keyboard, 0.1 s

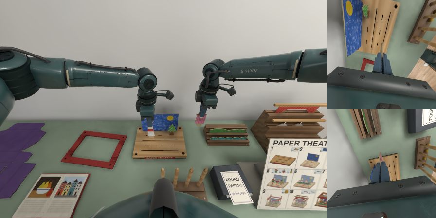R 176 393 415, 0 100 0, 1 0 -100, 2. L -58 403 366, 0 100 0, 0 0 -100, 2. Base. Head 0 41. Camera 631, 0 66 75, 100 0 0

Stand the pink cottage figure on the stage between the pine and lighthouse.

R> x2 L> x2 B 0 5 0.0
